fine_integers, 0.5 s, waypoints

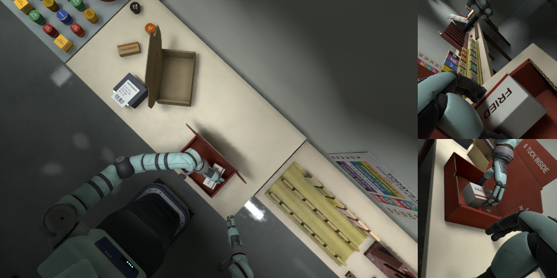R 442 -254 926, 6 7 -100, 64 76 9, 76, tips 13 -5 104, 18 84 106, 4 84 106. L 545 -53 868, 2 -13 -99, -22 97 -14, 51, tips 13 -8 104, 17 -71 105, 3 -72 105. Base. Camera 589 11 2084, 5 6 -100, 70 -71 0
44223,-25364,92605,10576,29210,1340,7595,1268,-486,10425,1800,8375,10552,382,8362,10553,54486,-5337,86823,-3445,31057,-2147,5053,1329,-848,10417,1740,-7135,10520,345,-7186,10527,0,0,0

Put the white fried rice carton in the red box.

44221,-25308,92634,10572,29205,1335,7579,1290,-509,10412,1794,8371,10554,381,8379,10552,54486,-5337,81223,-3456,31023,-2151,3574,1312,-2035,10320,1772,-6304,10522,352,-6788,10447,-2,11,1
